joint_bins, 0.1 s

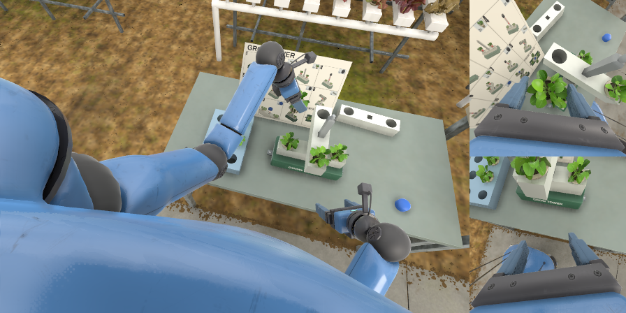R joints 13 -28 140 21 -86 142, 350 -196 204, 47 25 -85, 48 -88 0, 80. L joints -11 31 86 25 -93 137, 647 3 278, 26 -49 -83, -88 -48 0, 74. Torso joints 706. Base. Camera 88 22 891, 41 16 -90, 36 -93 0

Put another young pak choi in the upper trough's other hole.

128 128 128 128 128 128 217 125 130 127 128 128 129 196 128 128 128 128
